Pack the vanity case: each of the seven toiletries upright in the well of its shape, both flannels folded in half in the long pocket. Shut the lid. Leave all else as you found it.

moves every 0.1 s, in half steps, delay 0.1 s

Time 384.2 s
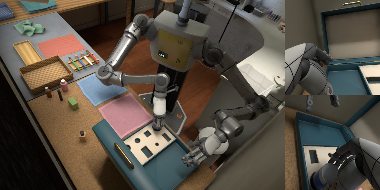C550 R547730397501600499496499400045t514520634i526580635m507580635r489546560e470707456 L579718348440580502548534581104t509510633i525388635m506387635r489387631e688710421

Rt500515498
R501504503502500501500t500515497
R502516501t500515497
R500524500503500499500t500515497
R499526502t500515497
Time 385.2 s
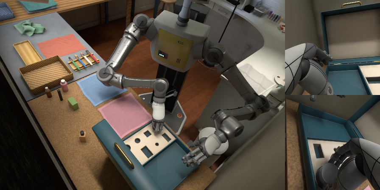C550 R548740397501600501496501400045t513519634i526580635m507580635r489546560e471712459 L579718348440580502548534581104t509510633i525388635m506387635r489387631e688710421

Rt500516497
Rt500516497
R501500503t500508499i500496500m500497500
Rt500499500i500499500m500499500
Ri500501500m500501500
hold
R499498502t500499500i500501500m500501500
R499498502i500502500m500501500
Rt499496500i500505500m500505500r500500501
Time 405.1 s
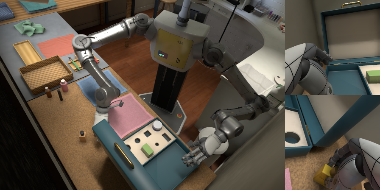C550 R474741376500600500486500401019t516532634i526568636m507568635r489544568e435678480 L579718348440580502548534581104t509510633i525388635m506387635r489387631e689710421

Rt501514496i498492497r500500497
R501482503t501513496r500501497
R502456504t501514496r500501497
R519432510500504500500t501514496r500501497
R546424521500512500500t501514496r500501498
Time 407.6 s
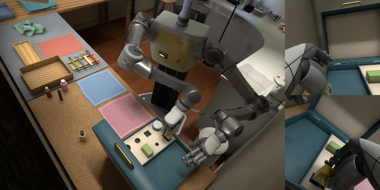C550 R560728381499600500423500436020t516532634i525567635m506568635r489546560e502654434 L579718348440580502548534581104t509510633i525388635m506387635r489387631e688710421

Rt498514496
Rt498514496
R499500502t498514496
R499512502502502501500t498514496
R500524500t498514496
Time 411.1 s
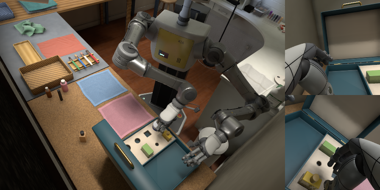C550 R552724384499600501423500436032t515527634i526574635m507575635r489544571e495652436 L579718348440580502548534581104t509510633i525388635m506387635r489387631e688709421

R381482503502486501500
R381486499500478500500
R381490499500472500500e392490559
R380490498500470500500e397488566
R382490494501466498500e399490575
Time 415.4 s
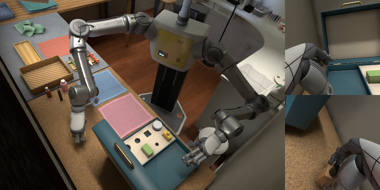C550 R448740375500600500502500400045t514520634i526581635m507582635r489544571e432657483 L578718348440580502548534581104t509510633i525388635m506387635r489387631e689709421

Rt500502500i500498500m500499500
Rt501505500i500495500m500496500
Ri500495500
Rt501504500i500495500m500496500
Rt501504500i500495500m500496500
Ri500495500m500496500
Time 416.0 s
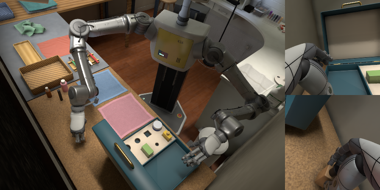C550 R447740375500600500502500400034t514526634i526575635m507577635r489544571e432657483 L578718348440580502548534581104t509510633i525388635m506387635r489387631e689709421

Rt501504500i500495500m500496500
Rt500499500i500499500m500496500
Rm500496500
Rt500501500i500498500m500501500
Rt501509498i499495499m500499499r500500499
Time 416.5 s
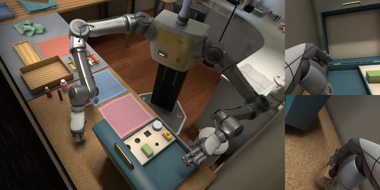C550 R447740375500600500502500400030t514526634i526572636m507572635r489544571e432657482 L578718348440580502548534581104t509510633i525388635m506387635r489387631e689709421

Rt501514497i499493498m500497498r500500497
Rt501516496i499492498m500494498
Rt501514497r500500497
Rt501514497i499492498r500500497
Rt501514497r500500497
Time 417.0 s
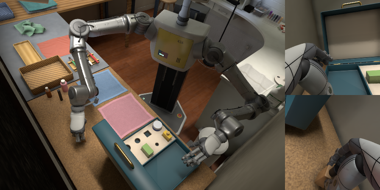C550 R447740375500600500502500400027t515529634i526571636m507572635r489544567e432657483 L578718348440580502548534581104t509510633i525388635m506387635r489387631e689709421

Rt501514497r500500497
R502496504t501514497r500501497
R514478507t501514497r500501497
R532458509t501514496r500501497
R561448516t501514496r500501498
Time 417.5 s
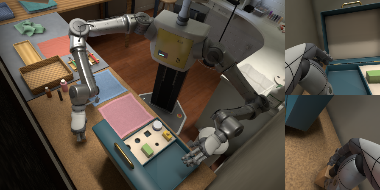C550 R449738376500600500502500400026t515529634i526571636m507572635r489545562e432657483 L578718348440580502548534581104t509510633i525388635m506387635r489387631e689709421

R587450524500498500500t501514496
R602452524500492500500t501514497r500502499e507474493
R604452520501484498500t501514497e513470484
R606458517501476498500t501514497e516470479
R608464514501470498500t501514496e520474473
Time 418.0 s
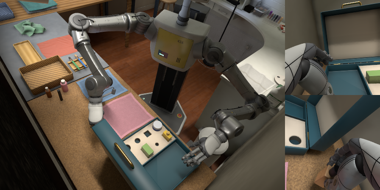C550 R472726380500600500509500400026t515529634i526571636m507572635r489547560e433650484 L579718348440580502548534581104t509510633i525388635m506387635r489387631e689709422

R611476513500466500500t501514496e525478466
R614486512501464498500t501514496
R614490512501462498500t501513497
R614492512501462498500t501513497
R612496511498464499500t501514497
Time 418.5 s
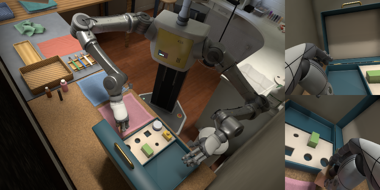C550 R498721383500600500536500407026t515529634i526571636m507572635r489547560e439645476 L579718348440580502548534581104t509510633i525388635m506387635r489387631e689709421

R612500511498466499500t501514497e544494448
R614502512500468500500t501514497
R609506512500474500500t501514496
R582524510501484498500t501514496
R549536508499492497500t501514496
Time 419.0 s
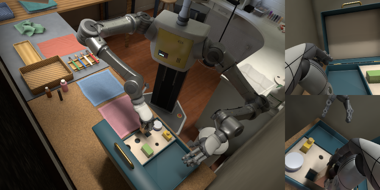C550 R530723385499600500562500422026t515529634i526571636m507572635r489547560e450644463 L579718348440580502548534581104t509510633i525388635m506387635r489387631e688709421

R521528504t501513497
Rt501513497
Rt501513497
Rt501514497
Rt501514497
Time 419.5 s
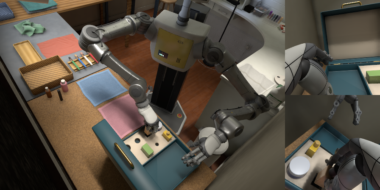C550 R534727386500600500564500423027t515529634i526571636m507572635r489547560e452650459 L578718348440580502548534581104t509510633i525388635m506387635r489387631e688709421

Rt501514497
R498498503t501514496
R495496504t501514496
Rt501514496
Rt501513497
R501498503t501513497
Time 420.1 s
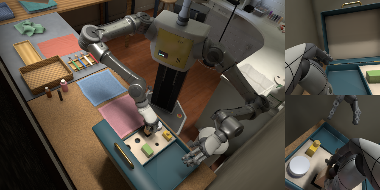C550 R534727386501600500564499423026t515529634i526571636m507572635r489547560e452649459 L579718348440580502548534581104t509510633i525388635m506387635r489387631e688709421

Rt501513497
R501506503t501514497
R501518503498502499500t501514497
R501528503497502498500t501514497
R499526502t501514496
R499528502t501514496
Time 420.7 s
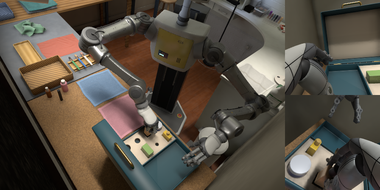C550 R534731386501600499563498423026t515529634i526571636m507572635r489547560e451654459 L579718348440580502548534581104t509510633i525388635m506387635r489387631e688709421

R501534503t501514496
R501530503t500513497
R499514502t500513497
Rt500513497
Rt500513497
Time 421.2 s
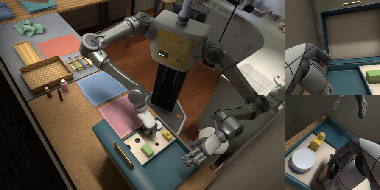C550 R534738385501600498563498423026t515529634i526571636m507572635r489547560e451660459 L579718348440580502548534581104t509510633i525388635m506387635r489387631e688709421

Rt500514497
R499500502t500507499i499496499m500497499
Rt500500499i500499500m500499500
Rt500499500i500501500m500501500
Rm500501500
Rt500499500i500501500m500501500
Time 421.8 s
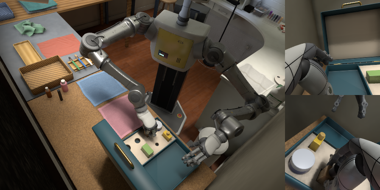C550 R534738385501600498563498423030t515527634i526572636m507573635r489547560e451660459 L579718348440580502548534581104t509510633i525388635m506387635r489387631e688709421

R499498504i500501500m500502500
Rt499496500i500505500m500505500
Ri500506500r500498505
Rt500498500
Rr500499506
Rr500499506
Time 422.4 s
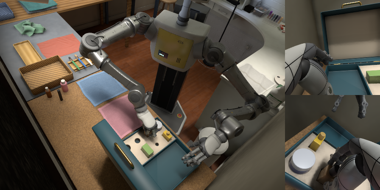C550 R534738385501600498563498423039t514523634i526578636m507578635r489545564e451661459 L579718348440580502548534581104t509510633i525388635m506387635r489387631e688709421

Ri500500499
Rr500499504
Rr500499502
hold
R499482502
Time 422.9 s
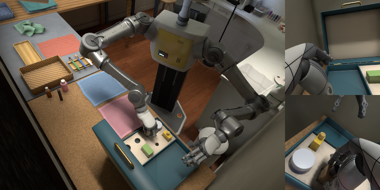C550 R534738385501600498563498423039t514524634i526579635m507578635r489544571e451660459 L579718348440580502548534581104t509510633i525388635m506387635r489387631e688709421

R499450502e506450499
R486426510
R463424524500502500500
R435442541500508500500
R414462551500516500500
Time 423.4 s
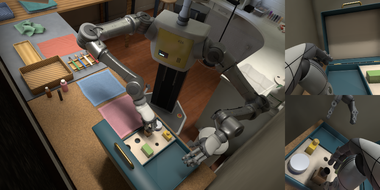C550 R529724388501600498562498422039t514524634i526579635m507578635r489543571e449649462 L579718348440580502548534581104t509510633i525388635m506387635r489387631e688709421

R405482557503522499500
R401492560503526499500
R401494560502530501500e446498589
R401496560502532501500e452496591
R402496558502532501500e460494591
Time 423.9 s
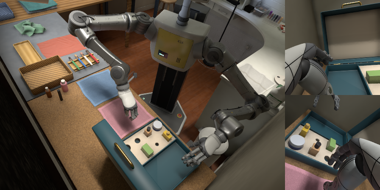C550 R505720402501600498544498410039t514524634i526579635m507578635r489543571e433647484 L578718348440580502548534581104t509510633i525388635m506387635r489387631e689709421

R401496560503534499500
R402494558502534501500
R402494558502536501500
R402496558502536501500
R402496558502538501500
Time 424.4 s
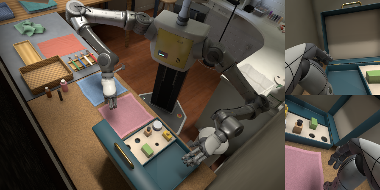C550 R480719416501600499514498401039t514524634i526579635m507578635r489543571e424646509 L578718348440580502548534581104t509510633i525388635m506387635r489387631e689709421

R402494558502538501500e492488588
R402494558500538500500e499484585
R404494559500538500500
R404496559502538501500
R402494558502536501500
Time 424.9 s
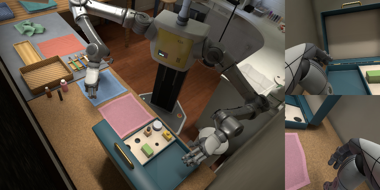C550 R457718430501600498484499401039t514524634i526579635m507578635r489543571e422644533 L578718349440580502548534581104t509510633i525388635m506387635r489387631e688709421

R403494556502536501500
R402494558502536501500
R403494556502534501500
R402494558502532501500
R402494558502530501500
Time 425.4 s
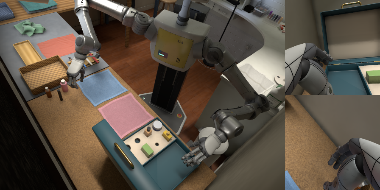C550 R429717445501600499451500413039t514524634i526579635m507578635r489543571e426641552 L578718349440580502548534581104t509510633i525388635m506387635r489387631e688709421

R402496558502528501500
R405502557500526500500
R416510552500520500500
R432522542501514503500
R455522528501508503500
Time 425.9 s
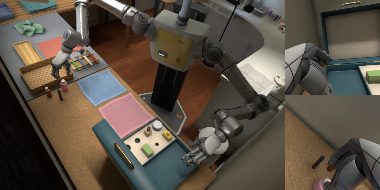C550 R405718459501600500433501425039t514524634i526579635m507578635r489543571e430639563 L578718349440580502548534581104t509510633i525388635m506387635r489387631e688709421

R480512513
hold
hold
hold
hold
